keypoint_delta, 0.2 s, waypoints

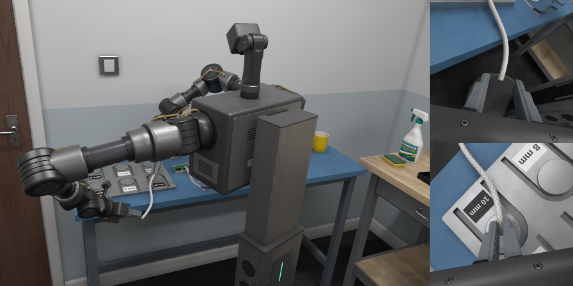R -212 763 1423, -9 90 -43, -98 0 19, 8. L -249 798 1151, 60 54 59, 80 -36 -47, 36. Base. Camera 810, 3 39 92, 100 -6 0

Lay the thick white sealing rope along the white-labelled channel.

R500500500492500501508500498 L504503510504505488507501495 B500500500
